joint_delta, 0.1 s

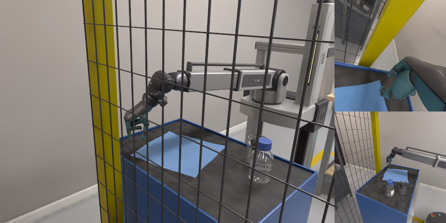R joints 1 97 291 -17 -66 31, 914 -54 78, -2 1 -100, 87 -49 -3, 12, tips 21 24 123, 21 72 124, 6 29 87, -8 26 68, -19 29 65. Torso joints 650. Camera 1462 731 519, -63 -70 -34, -75 67 1

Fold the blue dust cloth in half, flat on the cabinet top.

R500498500500502501501t500500500i500501500m500499500r499500500l502500499
